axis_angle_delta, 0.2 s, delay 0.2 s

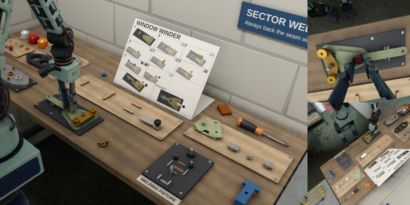R 398 175 53, 0 0 -100, -9 100 0, 25. Base. Camera -213 -705 798, 65 50 -58, 63 -77 4

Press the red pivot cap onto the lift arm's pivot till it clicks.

position: 0.0 0.0 -1.1; gripper: 1.8
base: 0.0 0.0 0.0
